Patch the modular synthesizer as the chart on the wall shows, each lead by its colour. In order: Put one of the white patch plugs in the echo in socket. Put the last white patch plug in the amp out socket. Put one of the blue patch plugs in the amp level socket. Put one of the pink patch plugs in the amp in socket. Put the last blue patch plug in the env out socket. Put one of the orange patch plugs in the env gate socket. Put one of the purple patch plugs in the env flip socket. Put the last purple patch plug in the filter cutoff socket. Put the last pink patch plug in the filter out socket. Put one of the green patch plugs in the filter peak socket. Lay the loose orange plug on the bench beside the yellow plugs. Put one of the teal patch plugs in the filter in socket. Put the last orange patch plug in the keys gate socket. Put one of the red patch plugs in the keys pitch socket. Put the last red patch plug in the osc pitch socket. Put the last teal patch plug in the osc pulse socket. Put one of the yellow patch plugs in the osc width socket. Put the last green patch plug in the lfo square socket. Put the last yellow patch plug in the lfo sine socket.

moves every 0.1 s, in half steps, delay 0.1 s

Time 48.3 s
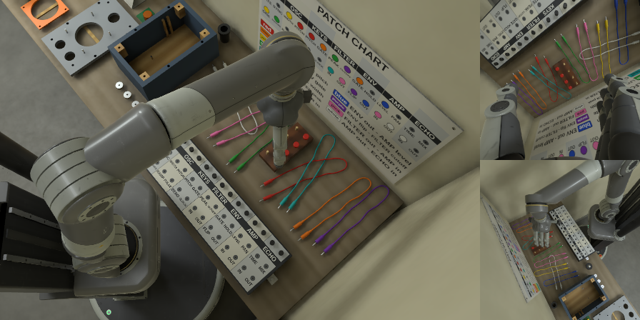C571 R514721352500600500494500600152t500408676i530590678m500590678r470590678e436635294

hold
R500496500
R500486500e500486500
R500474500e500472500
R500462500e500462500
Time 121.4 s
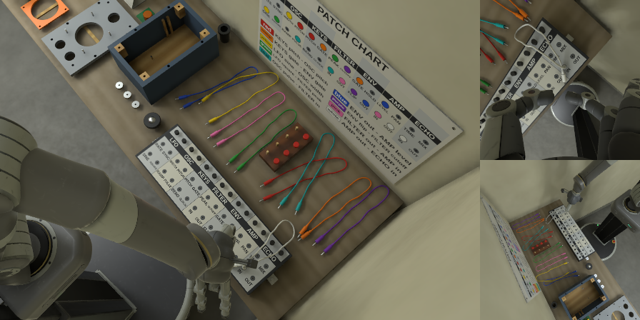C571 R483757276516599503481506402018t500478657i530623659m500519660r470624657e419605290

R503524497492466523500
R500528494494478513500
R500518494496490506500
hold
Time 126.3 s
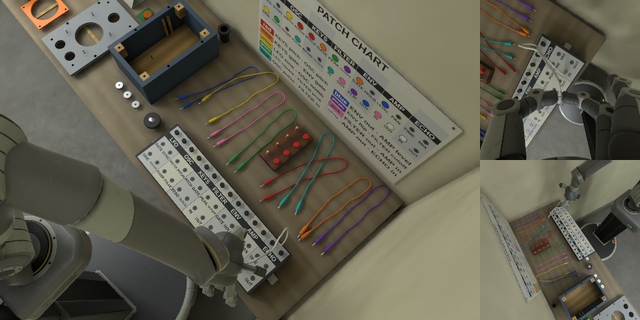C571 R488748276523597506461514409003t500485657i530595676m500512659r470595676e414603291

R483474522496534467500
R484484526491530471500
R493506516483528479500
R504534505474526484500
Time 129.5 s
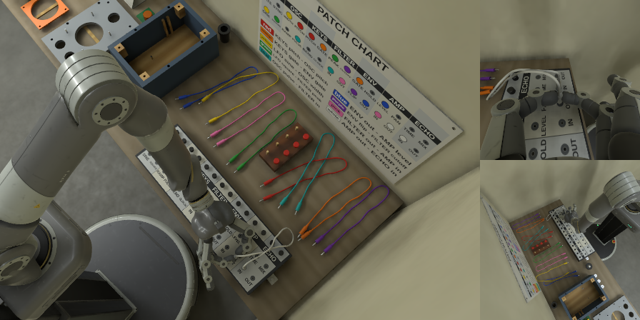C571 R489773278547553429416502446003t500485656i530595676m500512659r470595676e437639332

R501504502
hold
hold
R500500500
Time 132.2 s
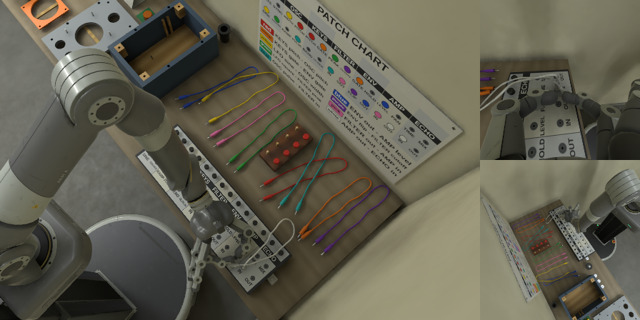C571 R489771278546554429416501446004t500485658i530625657m500513660r470624657e436637332

Rt500504500m500495500
Rt500504500
R500502500t500501499i500499501m500497498
R500506500t500501499i500495504m500496498r500495504
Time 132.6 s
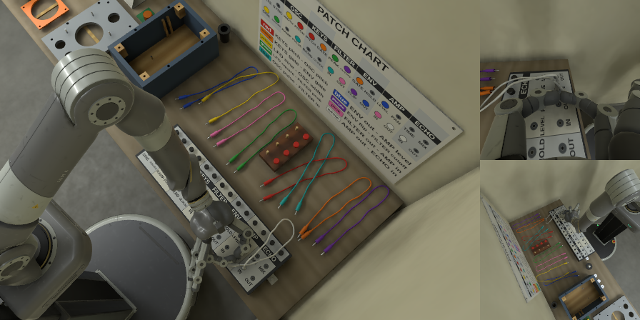C571 R489771278546554429416501446000t500488658i530625657m500509661r470625657e436637332

R500510500t500501499i500494505r500494505
R500510500i500493506m500496498r500493505
R500510500t500502499i500492506r500494505
R500510500r500495504
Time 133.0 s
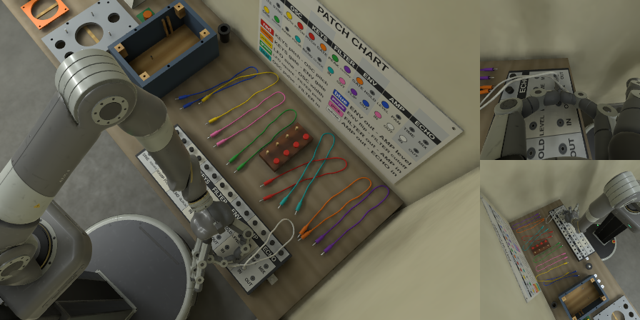C571 R489773278546554429416501446000t500488658i530619662m500508660r470619661e437639332

R500508500r500496503
R500508500i500497502r500495504
hold
Rt500501499m500497498
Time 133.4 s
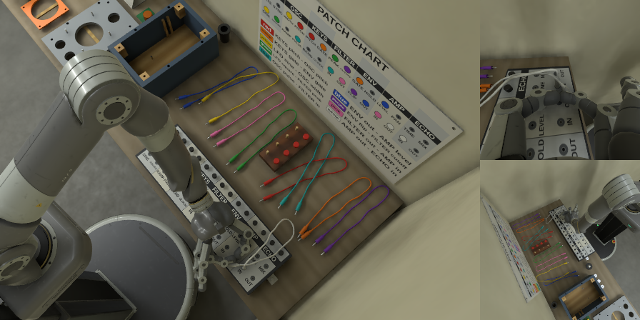C571 R489775278546554429416501446000t500488658i530613666m500508660r470613666e437641333

R500494500
R500486500i500499501
R500488500
hold
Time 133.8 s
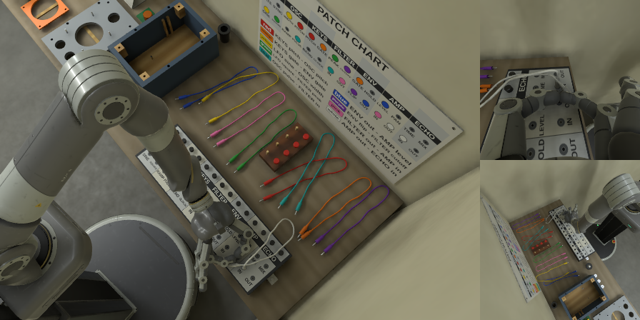C571 R489774278546554429416501446000t500488658i530611667m500508660r470611668e437640333

hold
R495490509t500501499
R491476514t500499499i500502498m500501499r500502498
R489462515t500494500i500508494m500507500r500508494
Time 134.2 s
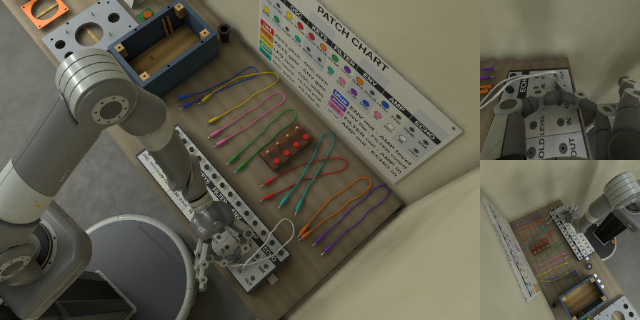C571 R488772279546554429416501446000t500488658i530611668m500508660r470611668e436639333

R491448514t500490501i500513490m500512500r500513490
R493430509t500491501i500512491m500511501r500511491e465440467
R496420506502498499500t500494500m500507500
R497432499514490503500e446418440
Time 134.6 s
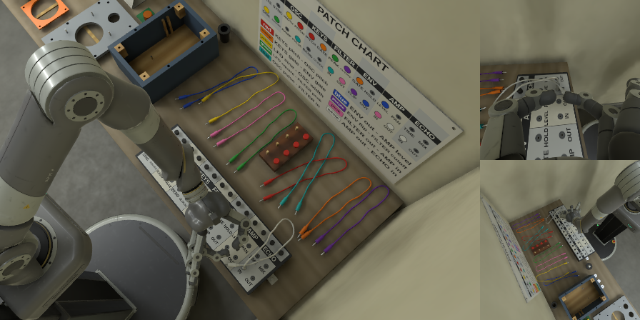C571 R486761282546554430416501446015t500480658i530623659m500518660r470622659e429628328

R498452494527480509500
R496470484535476512500t500501500m500499500
R494484479540474514500t500501500m500499500
R492498480539476517500
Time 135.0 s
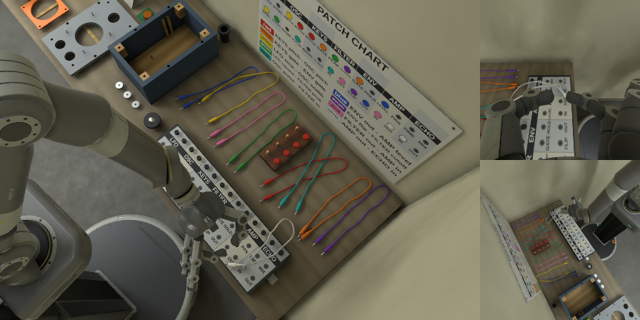C571 R486749281551568447424508436020t500478658i530623658m500520660r470624657e417610310

R493508483535480516500
R497512488530480516500
R497516488526480517500
R497518488523476521500
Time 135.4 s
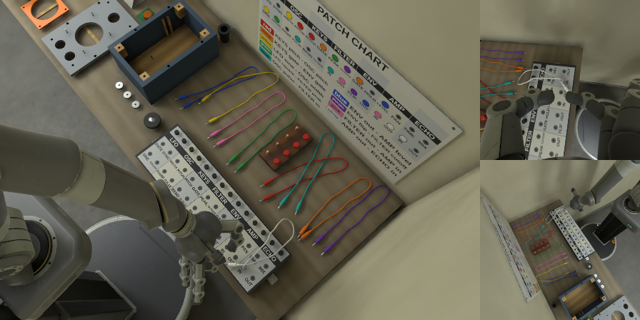C571 R484751278549584476434517427018t500478657i530623658m500520660r470624657e411602293

R500520489521470526500
R503522490514466531500
R504522494507458534500
R504522499499454535500
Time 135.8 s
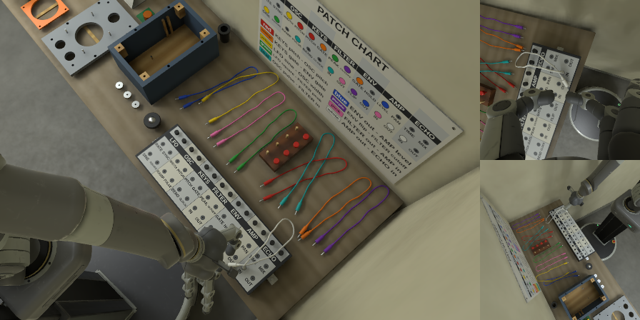C571 R484755276534594497448517417018t500479657i530623658m500520660r470624657e415603283

R503522497491454536500
R502524495488462529500
R500530496488474520500
R499524496494486511500
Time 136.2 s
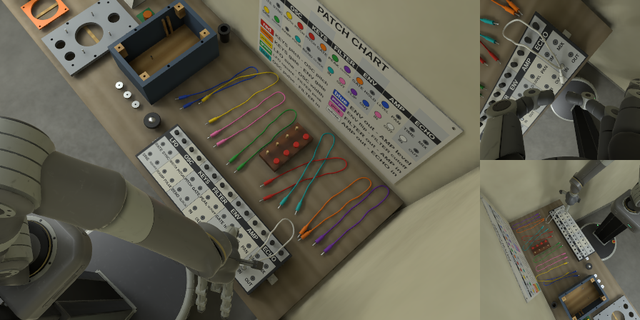C571 R484760276510600500476502403018t500479657i530623658m500520660r470624657e425609291

R499510498497494503500
hold
hold
R501502502
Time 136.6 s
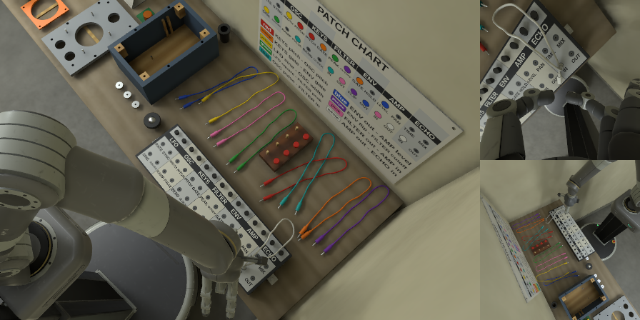C571 R483763275505600497483498402018t500479657i530623658m500520660r470624657e429612293

R506514500498494494500
R514528497497488488500
R516536498497488486500
R516536496497490488500
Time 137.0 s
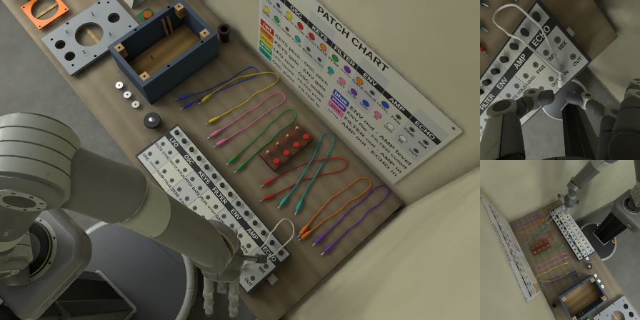C571 R485767275509599496487497401018t500479657i530623658m500520660r470624657e431613292

R508530499497494493500
R504522499
R501516502
R502512499
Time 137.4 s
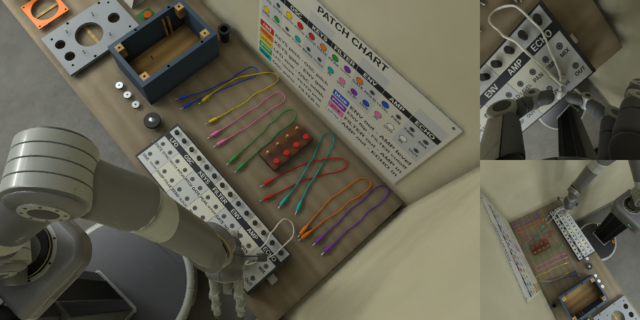C571 R487774274515599495492496400018t500479657i530623658m500520660r470624657e436616290

hold
hold
hold
hold
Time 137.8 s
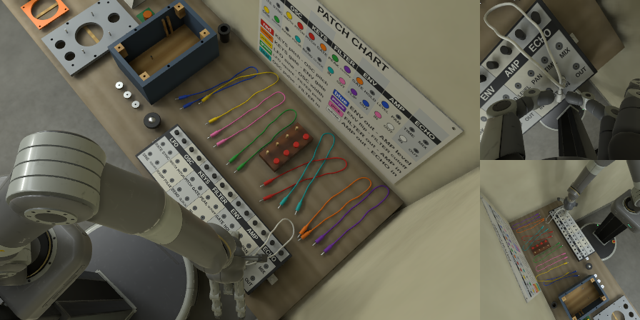C571 R488775274515599495492496400018t500479657i530623658m500520660r470624657e437617290

Rt500504500m500496500
Rm500495500
Rt500504500m500495500
Rt500504500m500495500
Rm500495500
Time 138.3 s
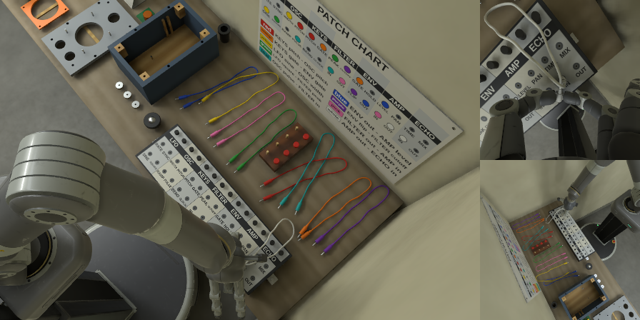C571 R488775274515599495492496400010t500482657i530623658m500515660r470624657e437617289

Rt500503500m500495500
Rt500499500m500499500
Rt500503498i500499500m500493496r500497503
Rt500508495i500496504m500487491r500494505
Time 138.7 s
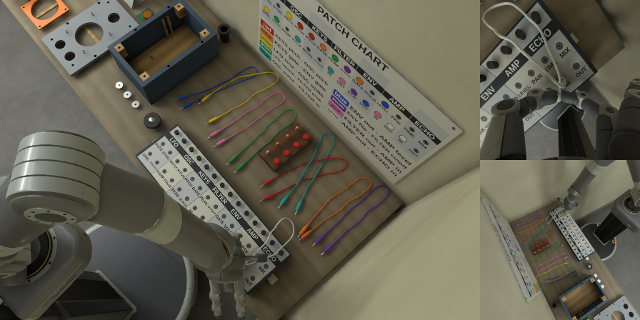C571 R488775274515599495492496400005t500484658i530623658m500512661r470624657e437617289

Rt500511493i500493506m500483489r500492506
Ri500492506r500492506
R500492500t500512493i500492506m500482489r500492506
R500484500i500494505r500492505
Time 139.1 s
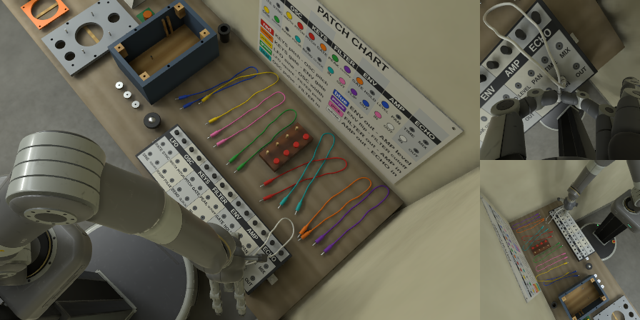C571 R488775274515599495492496400004t500484658i530614666m500511660r470615664e437617289

R500474500i500494504r500492505
R502464499i500496502r500492505
R503454501r500493504
R504448499r500492504
